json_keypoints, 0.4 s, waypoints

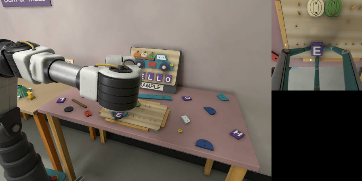R 264 -444 23, 0 0 -100, -62 -78 0, 47, tips 0 -32 199, 28 17 199, -21 13 198. Base. Camera -399 -701 546, 86 20 -47, 22 -97 -1
{"arm": {"points": [264.3, -444.0, 142.9, 284.9, -417.8, 22.9, 243.5, -470.2, 23.0], "thumb": [0.0, -31.7, 199.2], "index": [27.7, 17.2, 199.1], "middle": [-21.4, 13.0, 198.1]}, "base": [0.0, 0.0, 0.000]}

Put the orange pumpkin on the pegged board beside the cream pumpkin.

{"arm": {"points": [272.9, -437.7, 170.3, 297.1, -406.7, 50.3, 248.3, -468.4, 50.3], "thumb": [0.0, -35.2, 199.1], "index": [31.2, 18.6, 199.1], "middle": [-30.4, 17.7, 199.2]}}
